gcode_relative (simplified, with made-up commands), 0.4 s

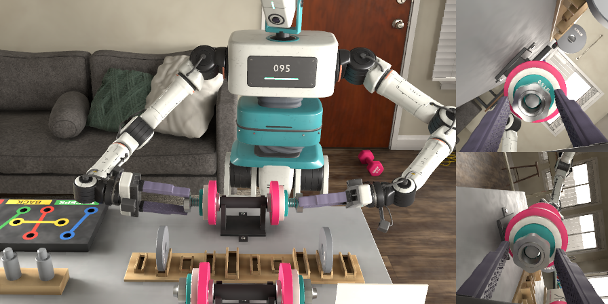R 476 -245 79, -7 99 -14, 33 15 93, 66. L 453 64 79, 7 -99 -14, 80 -2 59, 66. Base. Camera 1555 -27 752, -90 -8 -43, -9 100 0

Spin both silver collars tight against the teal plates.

T1 G91 G1 X0.0 Y0.0 Z0.0 A-0.1 B1.7 C-0.5 S45.0
T2 G91 G1 X0.1 Y0.0 Z0.3 A0.3 B-1.9 C-0.4 S44.7
